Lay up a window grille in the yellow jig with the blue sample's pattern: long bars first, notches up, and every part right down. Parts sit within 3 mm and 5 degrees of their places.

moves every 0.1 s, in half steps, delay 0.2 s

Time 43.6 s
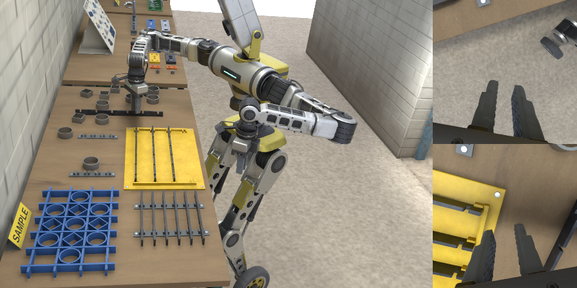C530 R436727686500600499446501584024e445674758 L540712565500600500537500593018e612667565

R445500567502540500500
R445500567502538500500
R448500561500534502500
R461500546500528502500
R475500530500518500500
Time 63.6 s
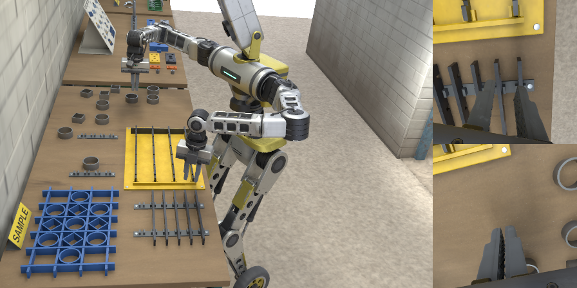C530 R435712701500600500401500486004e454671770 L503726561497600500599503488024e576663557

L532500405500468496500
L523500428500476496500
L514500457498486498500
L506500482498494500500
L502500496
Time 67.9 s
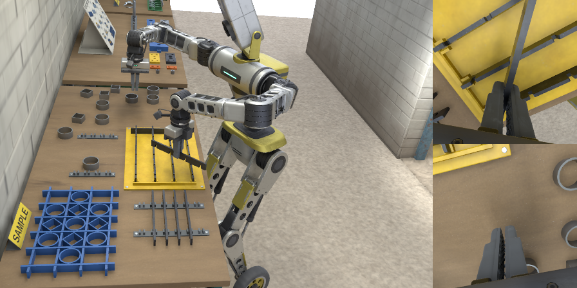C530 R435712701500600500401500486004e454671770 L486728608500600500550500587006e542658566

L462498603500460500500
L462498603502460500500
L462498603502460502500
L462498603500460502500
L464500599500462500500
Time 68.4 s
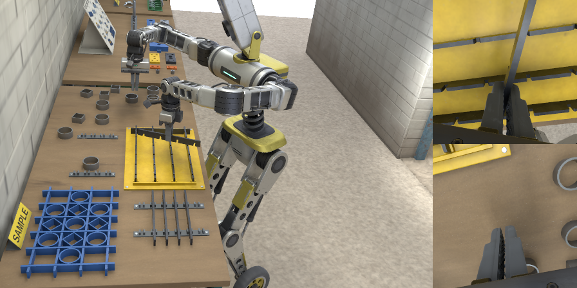C530 R435712701500600500401500486004e454671770 L476728636500600500515500599006e521658582

L472508582500466500500
L478518558500474500500
L487530531500484500500
L495536512500490502500
L500524500
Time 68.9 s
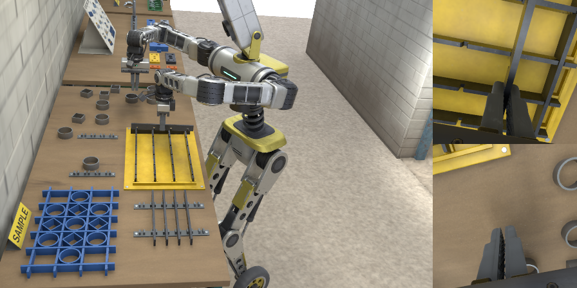C530 R435712701500600500401500486004e454671770 L469732655501600500488500599006e510660598

L502506498502500500500
hold
L500498500
L500500500
L500506500498500500500
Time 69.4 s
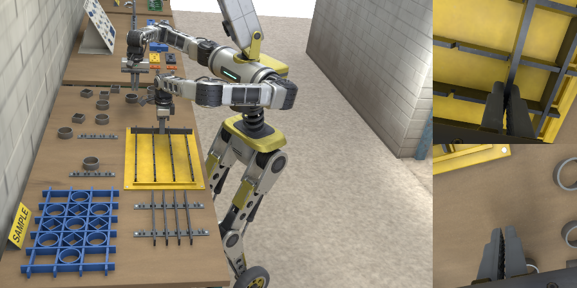C530 R435712701500600500401500486004e454671770 L469735655500600501486499599006e510662598

L500512500
L500518500
L500520500
L500520500
L500520500
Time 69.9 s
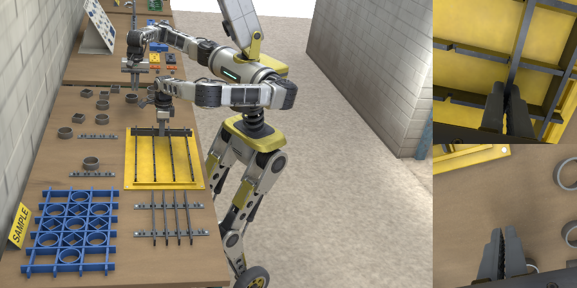C530 R435712701500600500401500486004e454671770 L469739655500600500486500599006e509664599

L500520500
L500518500e498504504
L500512500e498502504
L500508500e500504500
Le500502500
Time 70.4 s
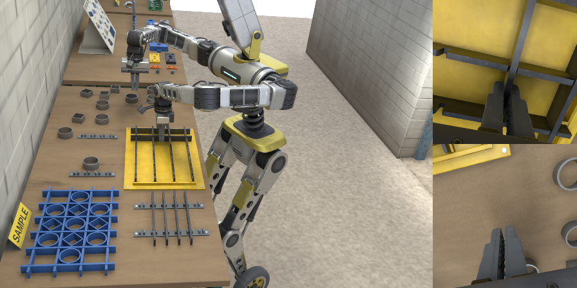C530 R435712701500600500401500486004e454670770 L469744655500600500486500599006e509666599

hold
L500500500
hold
L500502500500500500512
hold
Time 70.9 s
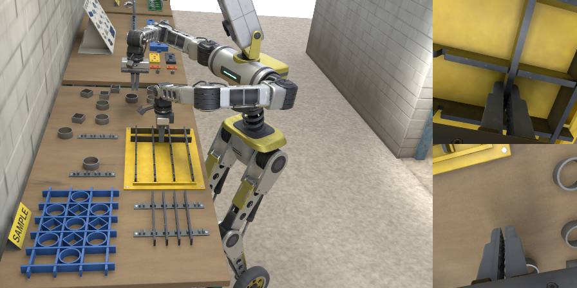C530 R435712701500600500401500486004e454671770 L469744655500600500486500599006e509666599

hold
hold
L500496500
L500480500
L500460500
L503442494500506500500
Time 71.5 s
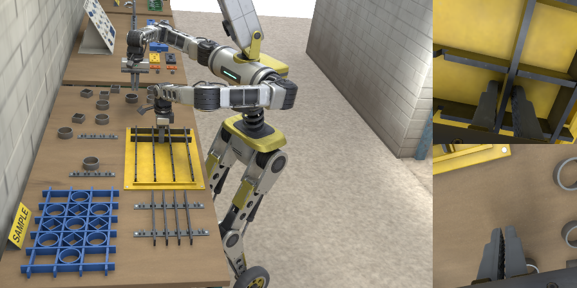C530 R435712701500600500401500486004e454671770 L469743655500600500486500599018e509666599

L503432486500512500506
L512436459500522500500
L519450434500530500500
L525472410500536500500
L528492398500538498500
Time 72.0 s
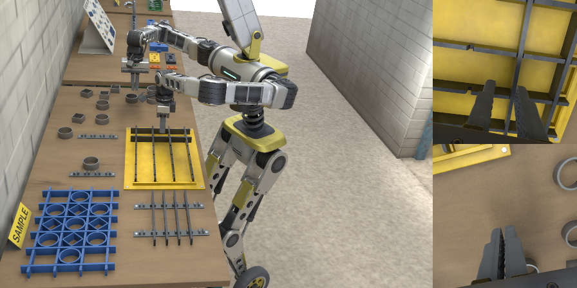C530 R435712701500600500401500486004e454671770 L471727647500600500501500600024e514657591

L531500393500540498500
L531502393500540500500
L531500395500540500500
L531500395500540500500
L531502395498540500500
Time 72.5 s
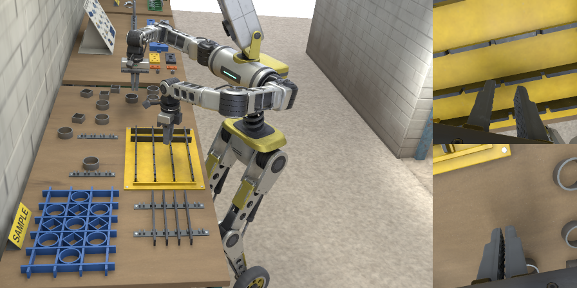C530 R435712701500600500401500486004e454671770 L479726619500600500536500593024e532658572

L531502393498540500500e572502461
L531500395500540498500e572500467
L531498395500540500500
L531500395498542500500
L531502393498542500500
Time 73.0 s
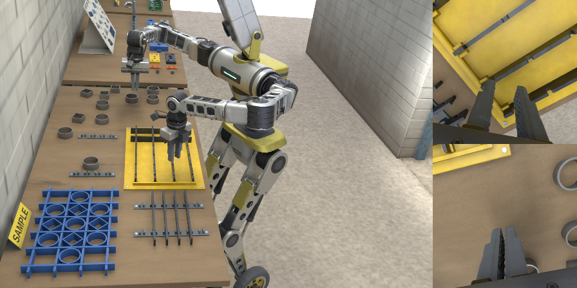C530 R435712701500600500401500486004e454671770 L487726591500600501567500574024e552660561

L529500392500540500500
L531500393500540500500
L531500395500540500500
L531500395498540500500
L529500394498540500500e526504497
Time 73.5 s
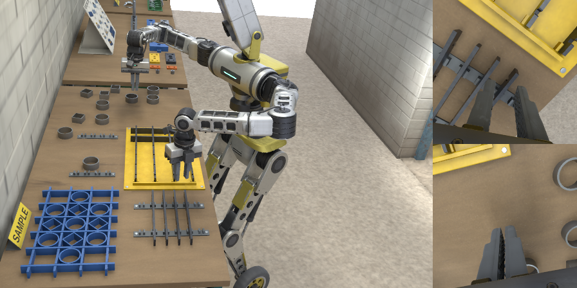C530 R435712701500600500401500486004e454671770 L495727562500600501590500545024e567663557

L528500398498540500500e514502497
L524500420500532500500e508502499
L518502443500522500500
L507500471498512500500
hold
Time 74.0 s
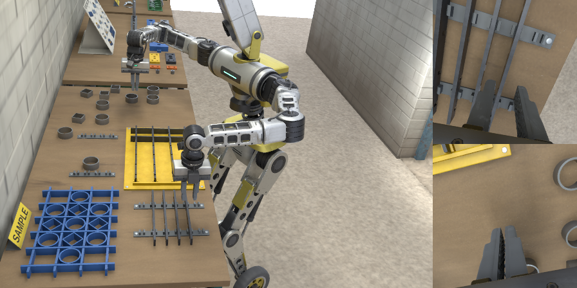C530 R435712701500600500401500486004e454671770 L501727539500600501599500516024e571664557

hold
hold
hold
L500512504
L499526510
L499546514
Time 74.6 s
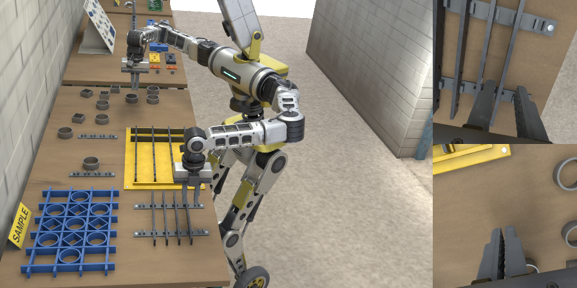C530 R435712701500600500401500486004e454671770 L501727538500600500599500514024e571665557

L496560516
L497564512
L499556506
L500542500
L500526500
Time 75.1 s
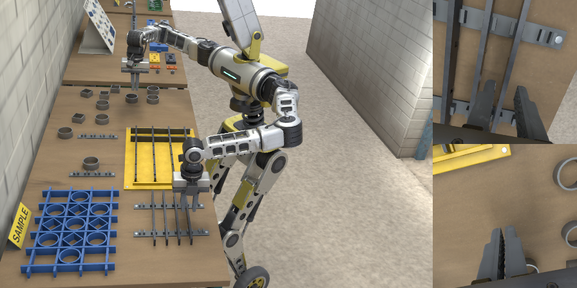C530 R435712701500600500401500486004e454671770 L501740541500600500599500514024e570670557

L500512500
hold
hold
L500500500500500500476
hold
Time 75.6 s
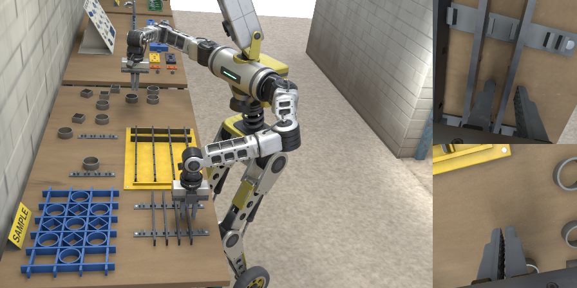C530 R435712701500600500401500486004e454671770 L501745541500600500599500514024e569672557

hold
hold
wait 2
L500482500
L500462500
L498442502500498500500
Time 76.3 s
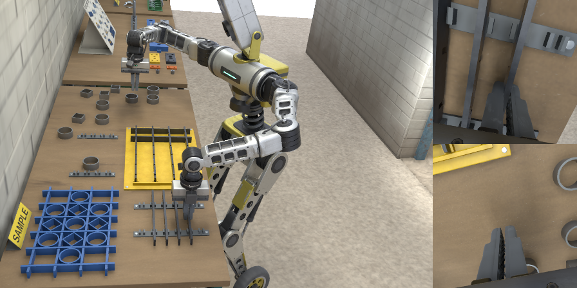C530 R435712701500600500401500486004e454671770 L501744541500600500599500514006e569671557

L497436508500494500500
L491436527500482500500e502468502
Re502498500 L485446551500470500500
L477466572500464500500
L474486584502462500500
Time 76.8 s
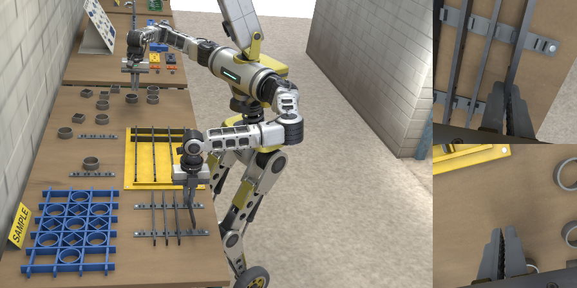C530 R435712701500600500401500486004e454671770 L499729547500600500596500527006e570664557

L471498588502462500500
L471498590500462500500
L471498590500462500500
L473498590500460500500
L473498588500460500500
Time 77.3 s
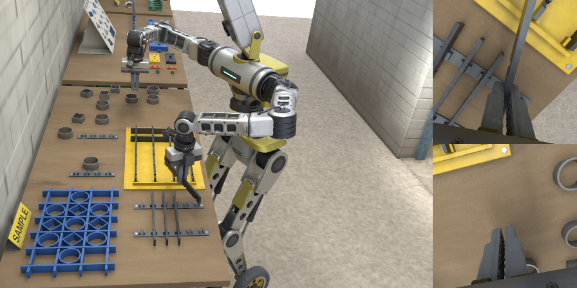C530 R435712701500600500401500486004e454671770 L492728570500600500581500558006e562662558

L473498588500460500500
L471498588502460500500
L471498590502462500500
L473498590500462500500e443488525
L473498590500460500500e439488530
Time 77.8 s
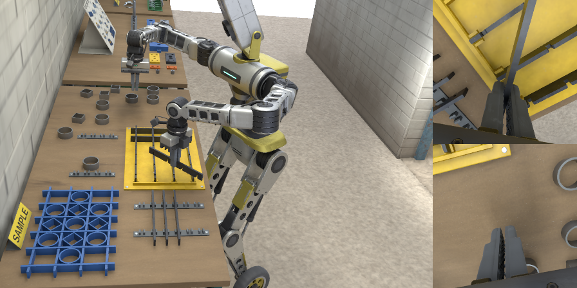C530 R435712701500600500401500486004e454671770 L485728593500600500555500583006e549661562

L473498590500460500500e438490534
L473498588500460500500e438494538
L471498588500462502500e440492542
L471498588502462502500e441492546
L473498588502460500500
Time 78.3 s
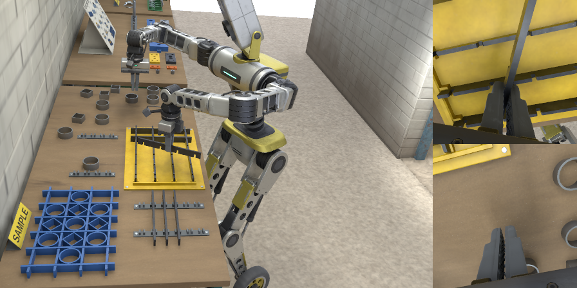C530 R435712701500600500401500486004e454671770 L478728617500600500522500597006e532659572

L473500586500462500500
L479508572500466500500
L484520555500472500500
L491532527500482500500
L495534510500490500500
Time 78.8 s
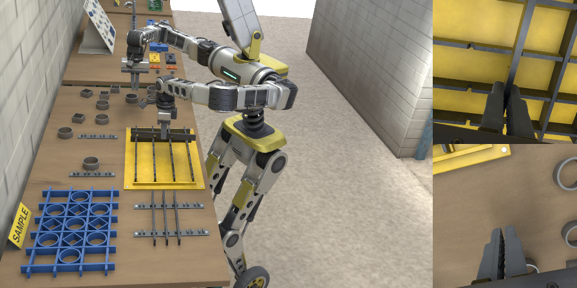C530 R435712701500600500401500486004e454671770 L472730637500600500490500600006e519659585

L500522502
hold
hold
hold
L500506498
L498512498502500502500
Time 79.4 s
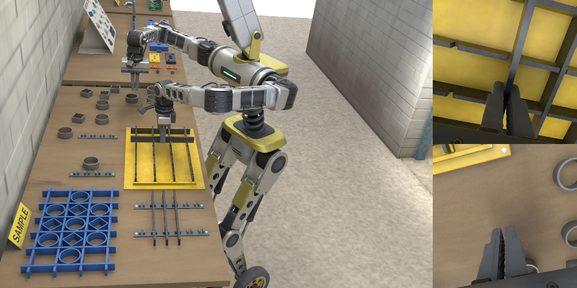C530 R435712701500600500401500486004e454671770 L471735639500600500486500599006e517661586

L498518500
L500518500
L502520500
L500522500
L500520500
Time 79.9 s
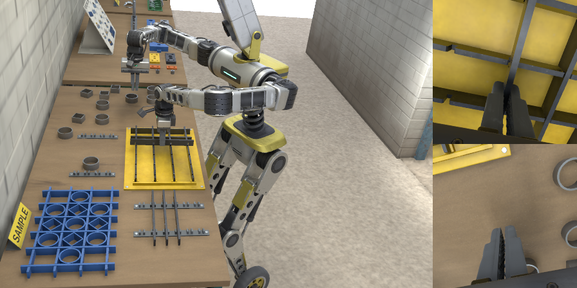C530 R435712701500600500401500486004e454671770 L471739638499600501486499599006e517664586

L500518500
L500514500
L500510500
hold
hold
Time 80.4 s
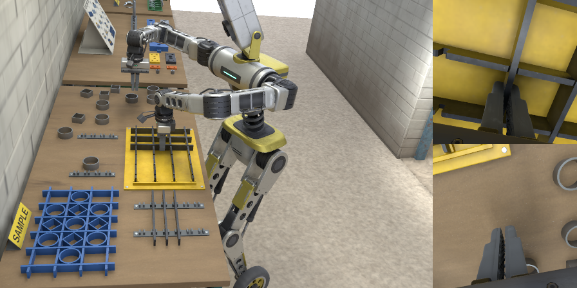C530 R435712701500600500401500486004e454671770 L471744638500600501486499599006e516667586

L500502500500500500512
hold
L500498500
L500482500
L500462498
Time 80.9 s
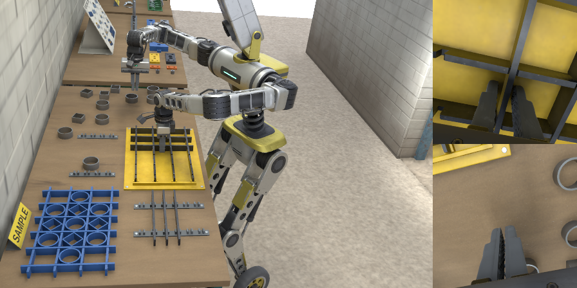C530 R435712701500600500401500486004e454671770 L471745638500600501486499599018e516667587

L500442496500496502500
L501432488500488500506
L502436464500476500500
L502450440500466500500
L502472422500462500500
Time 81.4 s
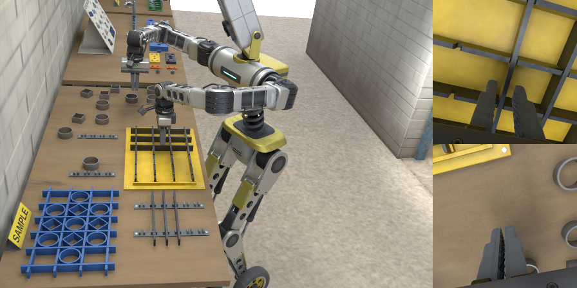C530 R435712701500600500401500486004e454671770 L471732637500600501480499598024e520659583

L502490416500460498500
L503498412500460498500
L503500410500462500500
L503500410498462500500
L503502410498460500500e537494476
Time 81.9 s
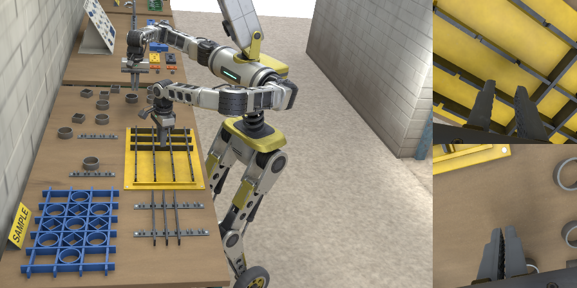C530 R435712701500600500401500486004e454671770 L472726615500600501447499585024e531657573

L503500410500460500500
L505500412500462500500
L505500412500462498500
L503502410500460498500
L503502410500460500500
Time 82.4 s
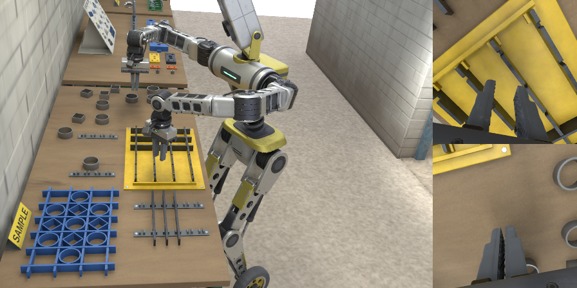C530 R435712701500600500401500486004e454671770 L472726591500600501420499561024e540658567

L503500412498462500500
L503500412498462500500
L503500412500460500500
L503500410500460500500
L503500410498462500500
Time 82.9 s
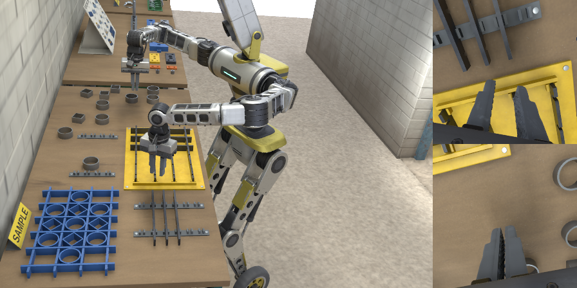C530 R435712701500600500401500486004e454671770 L473727568500600501404500528024e544660564

L503500412498462500500
L502500416500462500500
L503500434500470500500
L503500454498480500500
L500500478498490500500
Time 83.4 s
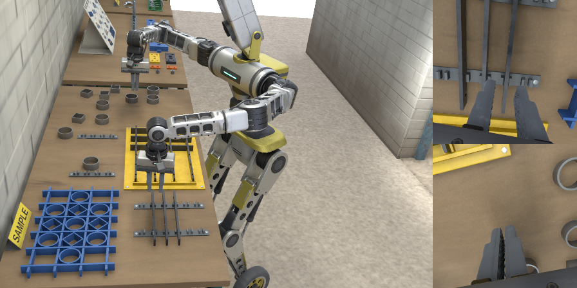C530 R435712701500600500401500486004e454671770 L474727544500600501400500493024e542663565

hold
L500500500
hold
L500502498
L500512496
L501526492
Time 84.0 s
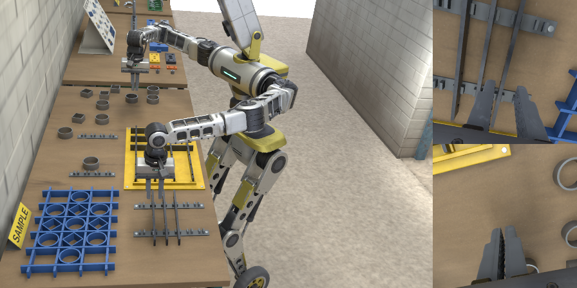C530 R435712701500600500401500486004e454671770 L474727540500600500401500486024e541664565

L501546488
L499560486
L501564490
L500556496
L500540498
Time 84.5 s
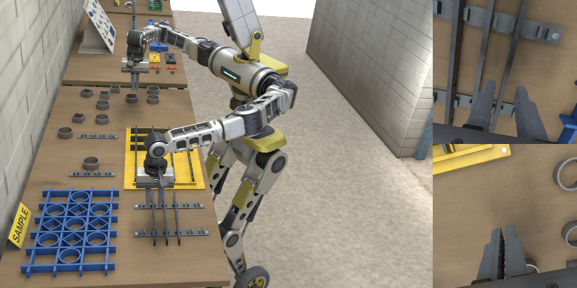C530 R435712701500600500401500486004e454671770 L474737537500600500401500486024e539671566

L500526500
L500512500
L500504500
hold
L500500500500500502476
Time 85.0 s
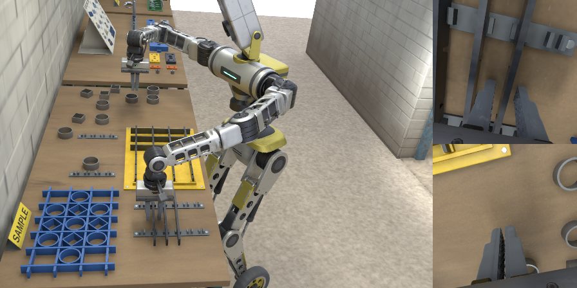C530 R435712701500600500401500486004e454671770 L474745537500600500401500486024e538674567

hold
hold
hold
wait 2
L500482500
L500462500
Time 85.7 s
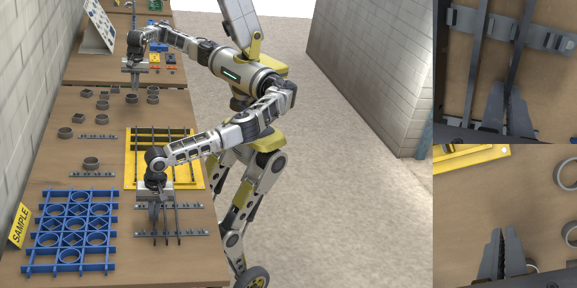C530 R435712701500600500401500486004e454671770 L474745537499600500401499486006e539674566

L500444502
L499436508500506500500
L498438524500518500500
L498446542500530498500
L500466560500536498500e519464496
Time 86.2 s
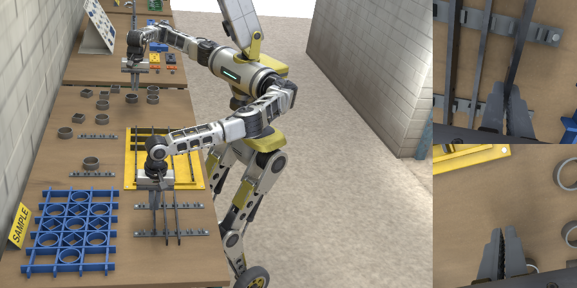C530 R435712701500600500401500486004e454671770 L474732539499600500400499492006e541667565

L499484572500538500500e519476494
L500496576500538500500e513482495
L498498576500538500500e510490497
L498498578502538500500e502490500
L498498578502538500500e498492502
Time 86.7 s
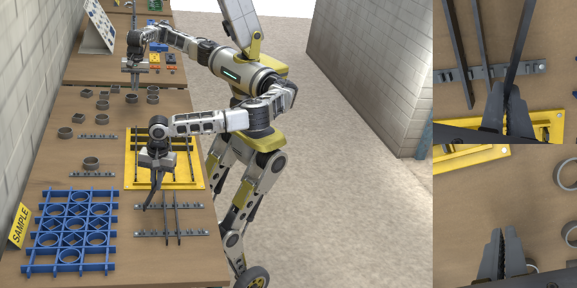C530 R435712701500600500401500486004e454671770 L474728557500600499404500526006e545661564

L498498578500538500500
L498498578500538500500
L498498578500538500500
L498498576500538500500
L498496576502538500500
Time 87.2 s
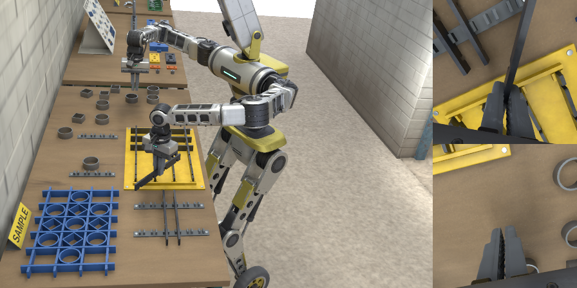C530 R435712701500600500401500486004e454671770 L474728578500600500419500558006e543659565

L498496578502538500500
L500498578500538500500
L500500578500538500500
L498498576500538500500
L498498576500538498500
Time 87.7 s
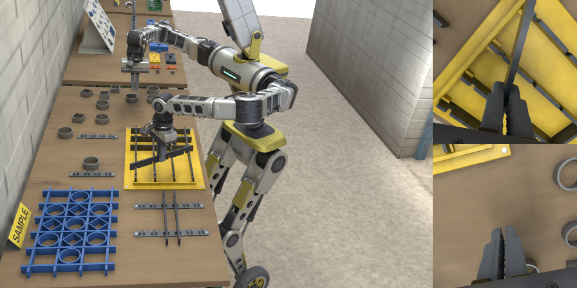C530 R435712701500600500401500486004e454671770 L474728599500600500444500583006e538658568

L498498578500538498500
L498500576502538500500
L500510564502536502500
L501524550500530500500
L501532528500520500500
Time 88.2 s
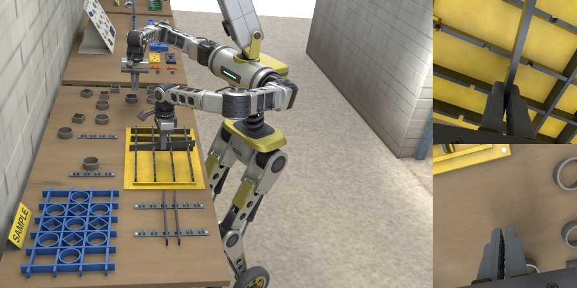C530 R435712701500600500401500486004e454671770 L473728618500600500476500597006e529659574

L499532510500510500500
L500520500
hold
hold
L500498500
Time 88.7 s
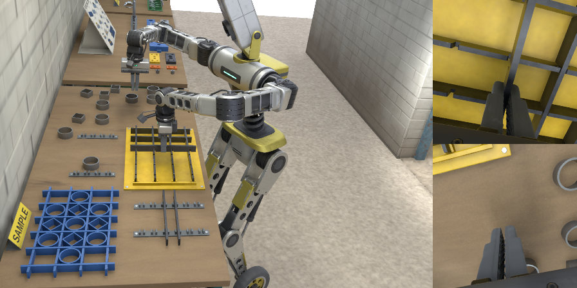C530 R435712701500600500401500486004e454671770 L473735622500600500486500599006e526662576

L500500500
L500506500
L500514500
L498518500e496504504
L500518500e496504504
L500518500e498506502
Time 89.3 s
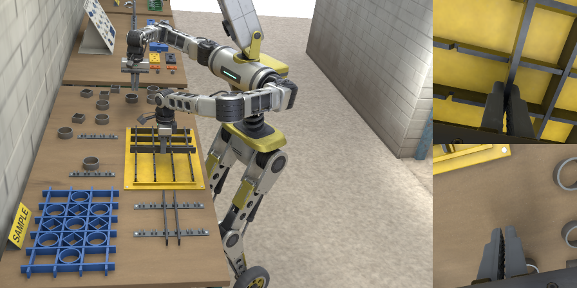C530 R435712701500600500401500486004e454671770 L473738622500600500486500599006e526663576

L502522502
L500520500
L500516500
L500514500
L500510500
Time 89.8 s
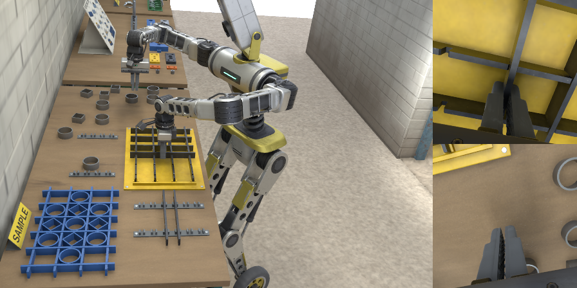C530 R435712701500600500401500486004e454671770 L473743622500600500486500599006e525666577

L500504500
hold
L500500500
hold
L500502500500500500512
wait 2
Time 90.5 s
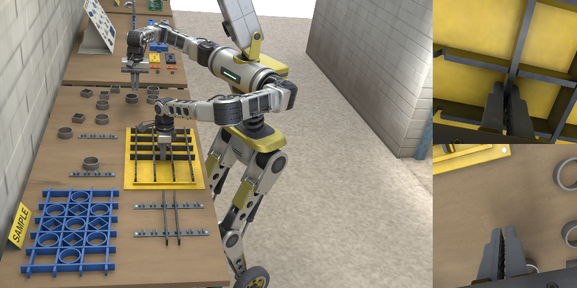C530 R435712701500600500401500486004e454671770 L473744622500600500486500599008e525666577

hold
L500496500
L500480500
L500462500
L500444496500496500500
L503436490500488500506
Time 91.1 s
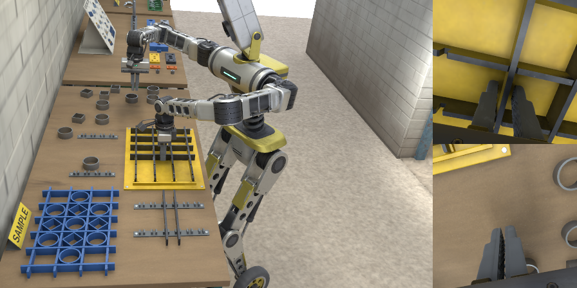C530 R435712701500600500401500486004e454671770 L473741622500600500486500599018e525664577

L507440475500476500500
L511450455500466500500
L514468439500462500500
L517486431500460500500
L517496427500460498500
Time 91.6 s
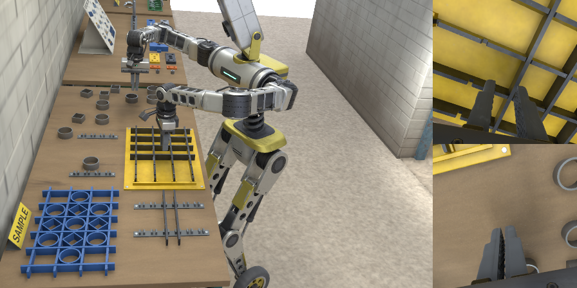C530 R435712701500600500401500486004e454671770 L475727613499600500463500593024e533657572

L517500427500460498500
L517502427500462500500
L517502427500462500500e540494480
L517500427500460500500
L517498427500460500500
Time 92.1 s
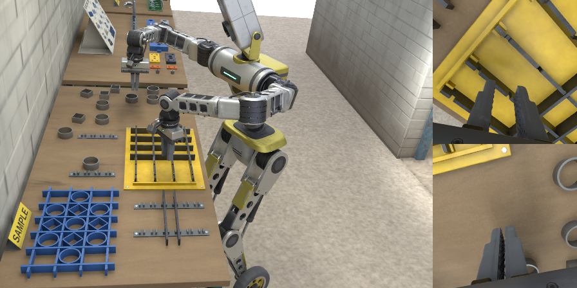C530 R435712701500600500401500486004e454671770 L480727594500600501433499574024e544657565

L517500427500462500500
L517500427498462500500
L517500429498460498500
L517500427500460498500
L517502427500462500500
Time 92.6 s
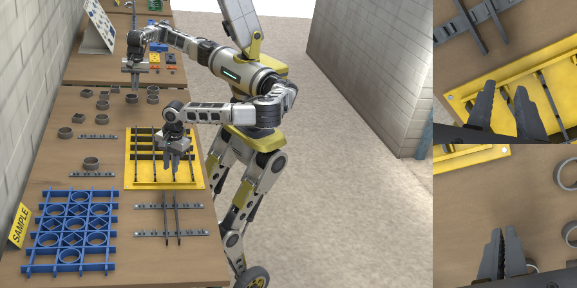C530 R435712701500600500401500486004e454671770 L484726575500600500410500545024e554657561

L517502427500462500500
L517500429500460500500
L517500427498460500500
L517500427498462500500
L517500431500464500500
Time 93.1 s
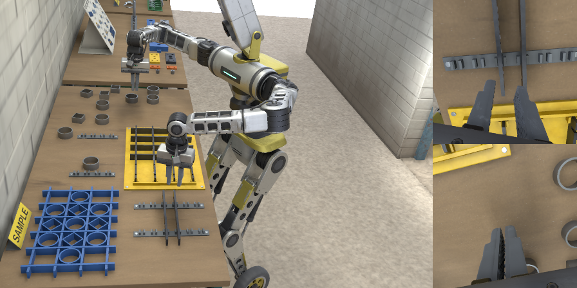C530 R435712701500600500401500486004e454671770 L489727555500600501400500509024e560659559

L514500445500470500500
L508500463500480500500
L504500480498490500500
hold
hold
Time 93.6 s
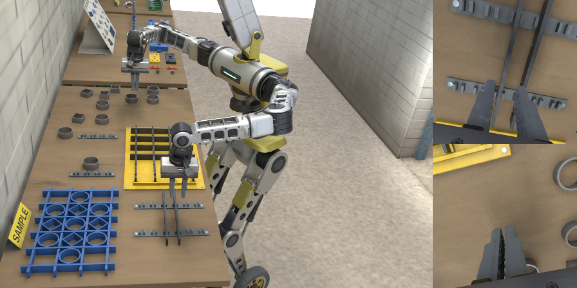C530 R435712701500600500401500486004e454671770 L492727543500600500401500486024e561660559

L500500500500500500500
L500502500
L500512496
L501526492
L501546488
L501560486e490522499
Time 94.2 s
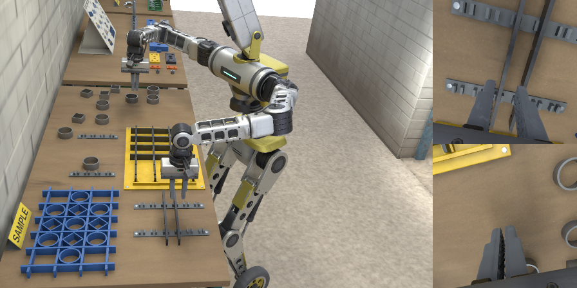C530 R435712701500600500401500486004e454671770 L492728542500600500401500486024e561662558

L501564490e488520501
L500556496
L500542500
L500526500
L500512500
